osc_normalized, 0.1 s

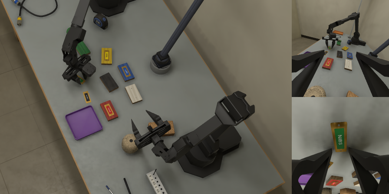R 377 -69 15, -15 30 -94, -90 -44 0, 34. L 277 281 209, 6 -98 -16, -98 -9 16, 66. Camera 692 787 1603, -30 -36 -88, -88 46 11

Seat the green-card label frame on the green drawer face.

[0.003, 0.001, 0.000, 0.003, -0.003, 0.000, 0.04, 0.000, 0.000, 0.000, 0.000, 0.000, 0.000, -1.00]
